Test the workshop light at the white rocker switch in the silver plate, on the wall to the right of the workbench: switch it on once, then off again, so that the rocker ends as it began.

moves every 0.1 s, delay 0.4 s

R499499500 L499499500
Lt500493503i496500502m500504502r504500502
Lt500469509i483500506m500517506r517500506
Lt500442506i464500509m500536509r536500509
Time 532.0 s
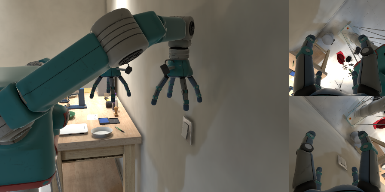C515 R527559463499600499475500597126t500427623i572500623m500572623r428500623e489509402 L468571526500600500525500403126t500573623i573500623m500427623r427500623e445533592

Lt500423491i455500506m500545506r545500506
Lt500434480i459500502m500541502r541500502
hold
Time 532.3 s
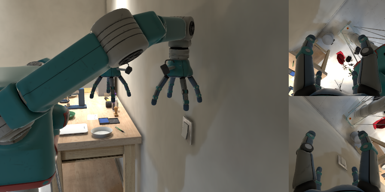C515 R527559464499600499475500597126t500427623i572500623m500572623r428500623e490509402 L468571526500600500525500403126t500571624i572500623m500428623r428500623e445533593

Li494500500m500506500r506500500
Lt500493495i497500499m500504499r503500499
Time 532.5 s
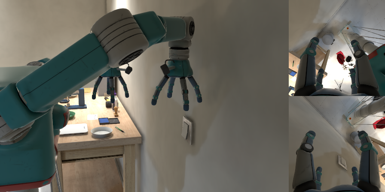C515 R527559464499600499475500597126t500427623i572500623m500572623r428500623e490509402 L468571526500600500525500403090t500544632i559500629m500441629r441500629e445533593

Lt500501500i494500493m500509493r506500493
Lt500511507i490500478m500510477r510500478
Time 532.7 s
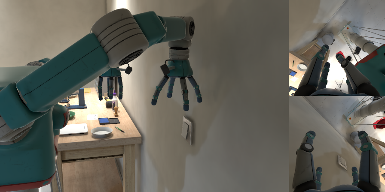C515 R527559464499600499475500597126t500427623i572500623m500572623r428500623e490509402 L468571526500600500525500403013t500495623i532500632m500468632r468500632e445533593

Lt500515508i498500465m500507464r502500465
Lt500517509i505500469m500501465r495500469
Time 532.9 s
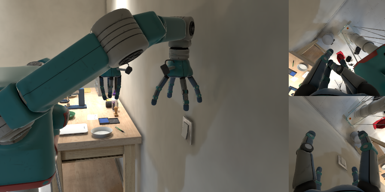C515 R527559464499600499475500597126t500427623i572500623m500572623r428500623e490509402 L468571526500600500525500403000t500482615i522500631m500476632r478500631e445533593

Lt500513506i509500480m500504475r491500480
Lm500498489
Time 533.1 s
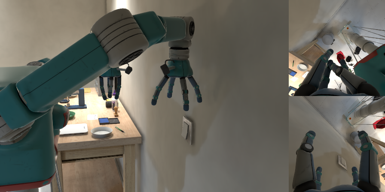C515 R527559464499600499475500597126t500427623i572500623m500572623r428500623e490509402 L468571526500600500525500403000t500482615i519500630m500477631r481500630e445533593

Lt500503501i503500497m500498496r497500497
hold
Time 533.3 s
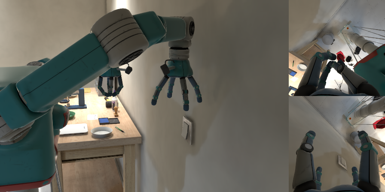C515 R527559464499600499475500597126t500427623i572500623m500572623r428500623e490509402 L468571526500600500525500403000t500485616i510500611m500477619r490500611e445533593

L502502496501501497500t500502501
L506508491504502493500
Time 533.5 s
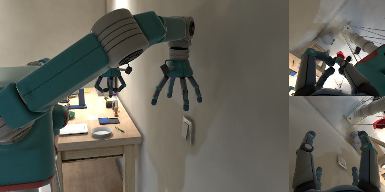C515 R527559464499600499475500597126t500427623i572500623m500572623r428500623e490509402 L468571526500600500525500403001t500497623i516500594m500483595r484500594e445533593

R499498499 L512515485506503490500
L517520481507503486500
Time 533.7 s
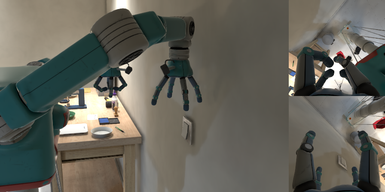C515 R527559464499600499475500597126t500427623i572500623m500572623r428500623e490509402 L468571526500600500525500403003t500498622i519500592m500481592r481500592e445533593

L521522479508504484500
L522522480509505483500
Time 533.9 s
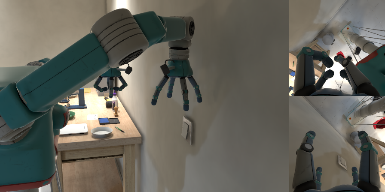C515 R527559464499600499475500597126t500427623i572500623m500572623r428500623e490509402 L469572525501600501524500403005t500500623i519500591m500481591r481500591e445533592

L523521481509505484500
L524520482509504484500
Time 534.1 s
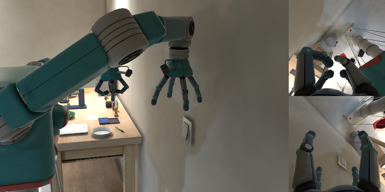C515 R527559464499600499475501597126t500427623i572500623m500572623r428500623e490509402 L472575522508600505522503403006t500500623i519500591m500481591r481500591e448533589

L526520484509504483500
L527519485509505483500
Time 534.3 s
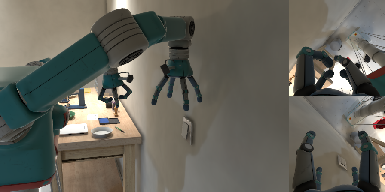C515 R527559463499600499475500597126t500427623i572500623m500572623r428500623e489509402 L477580518520597511520507402006t500500623i519500591m500481591r481500591e453534584

L529518486508505483500
L530517488508504484500
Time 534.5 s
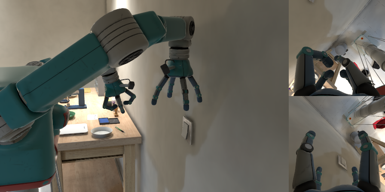C515 R527559463499600499475501597126t500427623i572500623m500572623r428500623e489509402 L482585514532593516517511402006t500500623i519500591m500481591r481500591e457535578

L531516490509504484500
L532515491509505484500
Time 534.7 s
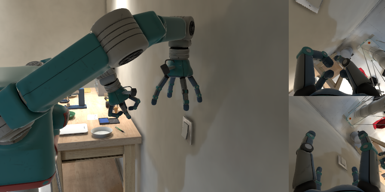C515 R527559463499600499475500597126t500427623i572500623m500572623r428500623e489509402 L488589511543588522516516403006t500500623i519500591m500481591r481500591e460536572

L532514493508505484500
L533513495508505483500
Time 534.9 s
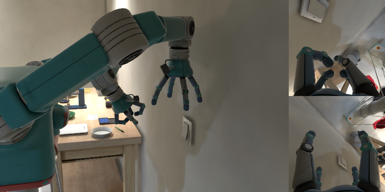C515 R527559463499600499475501597126t500427623i572500623m500572623r428500623e489509402 L495593508554580525514521403006t500500623i519500591m500481591r481500591e463538566

L533511497508504484500
L532509498508504485500
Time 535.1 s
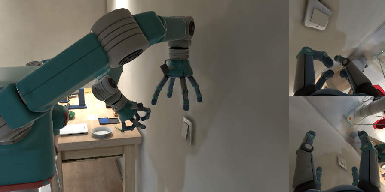C515 R527559463499600499475501597126t500427623i572500623m500572623r428500623e489509402 L502597506564571529514526404006t500500623i519500591m500481591r481500591e465540561

L528507499507504487500
L522504500506503489500e502505486
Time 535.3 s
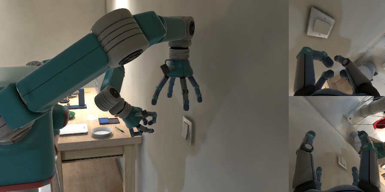C515 R527559463499600499475500597126t500427623i572500623m500572623r428500623e489509402 L510600505573562531514530406006t500500623i519500591m500481591r481500591e466542557

L513501500504502493500e501499488
L505499499e500497495
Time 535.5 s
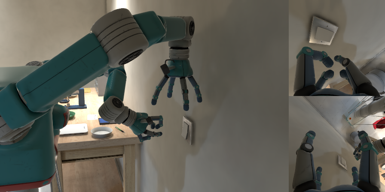C515 R527559464499600499475501597126t500427623i572500623m500572623r428500623e489509402 L517603504580550532515534407006t500500623i519500591m500481591r481500591e468545553

L500499500
hold
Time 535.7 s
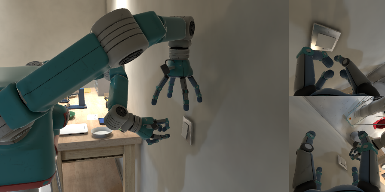C515 R527559463499600499475500597126t500427623i572500623m500572623r428500623e489509402 L524604504586540532516538409006t500500623i519500591m500481591r481500591e468547550

hold
hold
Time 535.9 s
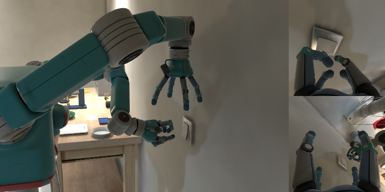C515 R527559464499600499475500597126t500427623i572500623m500572623r428500623e490509402 L528605504588534532517540410006t500500623i519500591m500481591r481500591e469547547

hold
L498497500
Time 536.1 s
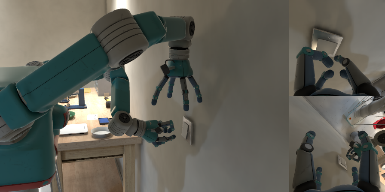C515 R527559463499600499475500597126t500427623i572500623m500572623r428500623e490509402 L528605504589534532517541410006t500500623i519500591m500481591r481500591e469546547

hold
L498498499
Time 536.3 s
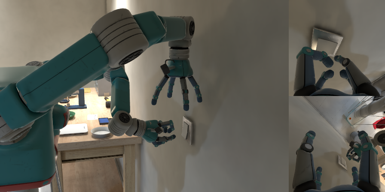C515 R527559463499600499475500597126t500427623i572500623m500572623r428500623e489509402 L528605504589534532516541410006t500500623i519500591m500481591r481500591e469546547

hold
hold
L505497502
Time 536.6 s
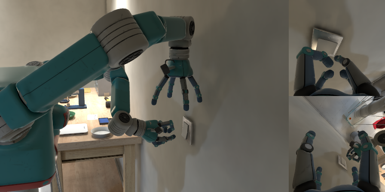C515 R527559463499600499475500597126t500427623i572500623m500572623r428500623e489509402 L528605504589534532516541410006t500500623i519500591m500481591r481500591e469546547

L512496503
L516496504
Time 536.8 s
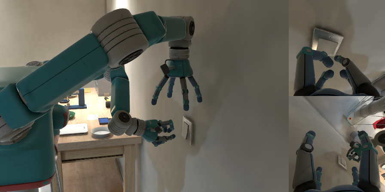C515 R527559464499600499475500597126t500427623i572500623m500572623r428500623e489509402 L528605504589534532516540410006t500500623i519500591m500481591r481500591e468546547

L515497503
L512498503
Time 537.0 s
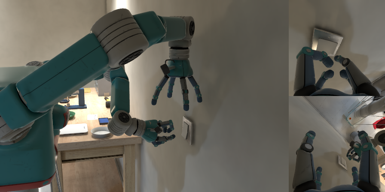C515 R527559463499600499475500597126t500427623i572500623m500572623r428500623e489509402 L528605504589534532516540410006t500500623i519500591m500481591r481500591e469546547

L508498502
L505498501
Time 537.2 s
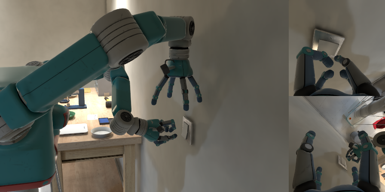C515 R527559463499600499475500597126t500427623i572500623m500572623r428500623e489509402 L530604505588534532517541410006t500500623i519500591m500481591r481500591e468546547

L503498501
hold
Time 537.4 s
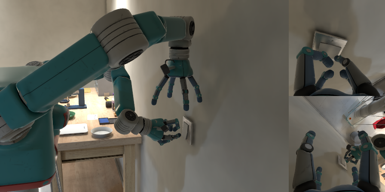C515 R527559463499600499475500597126t500427623i572500623m500572623r428500623e489509402 L534604506588534532517541410006t500500623i519500591m500481591r481500591e468546547

hold
R499499500 L495498499
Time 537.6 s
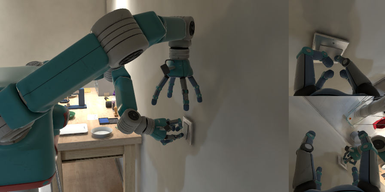C515 R527559463499600499475500597126t500427623i572500623m500572623r428500623e489509402 L536604506588534532516541410005t500500623i519500591m500481591r481500591e468546547

L489495498t500501501
L486489497t500501500
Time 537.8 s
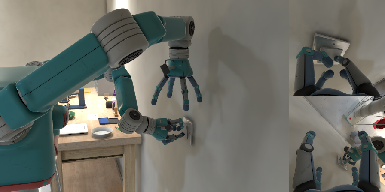C515 R527559463499600499475500597126t500427623i572500623m500572623r428500623e489509402 L537604506589534532516541410005t500499623i519500591m500481591r481500591e469546547

L488483497
L496480498
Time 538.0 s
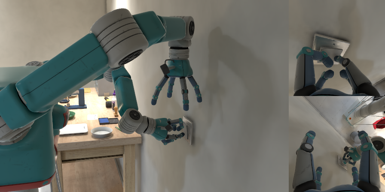C515 R527559463499600499475500597126t500427623i572500623m500572623r428500623e489509402 L536604506589534532516541410005t500499623i519500591m500481591r481500591e468546547

L505481501
L509487502
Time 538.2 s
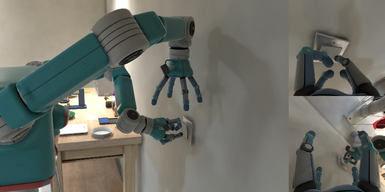C515 R527559464499600499475500597126t500427623i572500623m500572623r428500623e489509402 L534603506589534532516541410006t500500624i519500591m500481591r481500591e468546548

L509493503
L507497502
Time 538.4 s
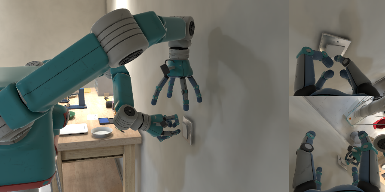C515 R527559463499600499475500597126t500427623i572500623m500572623r428500623e489509402 L532599505589534531516541410006t500500623i519500591m500481591r481500591e468543548

L505498501
hold
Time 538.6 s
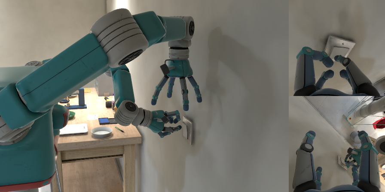C515 R527559463499600499475500597126t500427623i572500623m500572623r428500623e489509402 L534595506589534532517541410006t500500623i519500591m500481591r481500591e468541549

L500499500
Lt500500501
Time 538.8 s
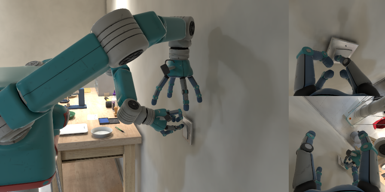C515 R527559463499600499475500597126t500427623i572500623m500572623r428500623e489509402 L536595506588534532517541410006t500500623i519500591m500481591r481500591e467540549

hold
L498499500t500501501
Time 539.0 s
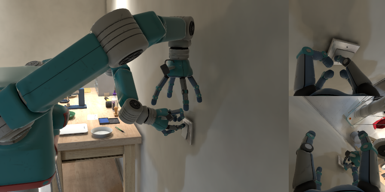C515 R527559463499600499475500597126t500427623i572500623m500572623r428500623e489509402 L537595506588534532517541410005t500500623i519500591m500481591r481500591e467541549

L487499497499500502500
L472499493498500505500
L458497490497500508500
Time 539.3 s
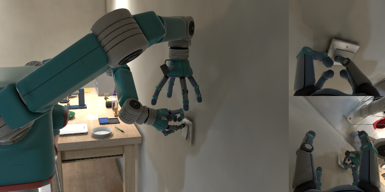C515 R527559463499600499475500597126t500427623i572500623m500572623r428500623e489509402 L537595506589534532516541410005t500499623i519500591m500481591r481500591e468541549

L451497488497500510500
L457497490497500508500
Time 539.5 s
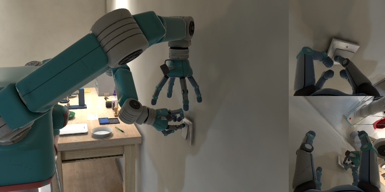C515 R527559463499600499475500597126t500427623i572500623m500572623r428500623e489509402 L536595506588534532517541410005t500500623i519500591m500481591r481500591e467541549

L469498493498500506500
L483499496
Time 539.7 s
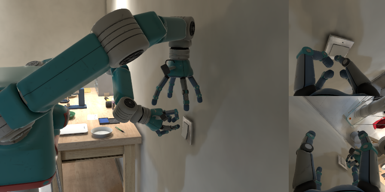C515 R527559464499600499475500597126t500427623i572500623m500572623r428500623e489509402 L529595504587539531514539409006t500500624i519500591m500481591r481500591e467539550

hold
hold
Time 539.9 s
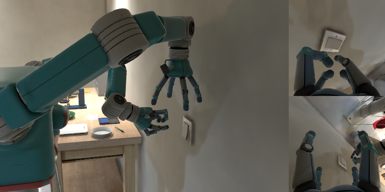C515 R527559463499600499475500597126t500427623i572500623m500572623r428500623e489509402 L519595502584546529511538408006t500500624i519500591m500481591r481500591e467537550

hold
hold
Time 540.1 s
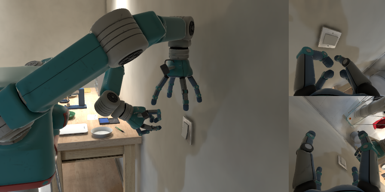C515 R527559463499600499475500597126t500427623i572500623m500572623r428500623e489509402 L513595500582550529510537408006t500500624i519500591m500481591r481500591e466537551

hold
hold
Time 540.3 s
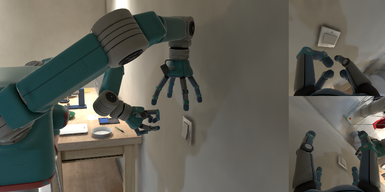C515 R527559463499600499475500597126t500427623i572500623m500572623r428500623e489509402 L513595500582550529510537408006t500500624i519500591m500481591r481500591e466536550

hold
hold
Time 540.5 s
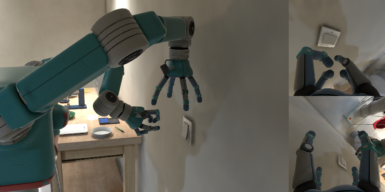C515 R527559463499600499475500597126t500427623i572500623m500572623r428500623e489509402 L513595500582550529510537408006t500500624i519500591m500481591r481500591e466536550

hold
hold
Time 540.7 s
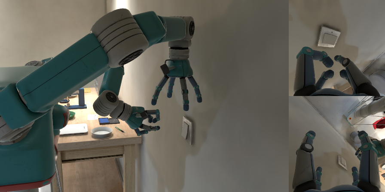C515 R527559463499600499475500597126t500427623i572500623m500572623r428500623e489509402 L513595500582550529510537408006t500500624i519500591m500481591r481500591e466536550

hold
hold
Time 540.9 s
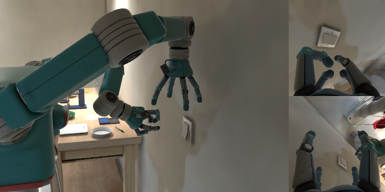C515 R527559463499600499475500597126t500427623i572500623m500572623r428500623e489509402 L513595500582550529510537408006t500500624i519500591m500481591r481500591e466536550

done
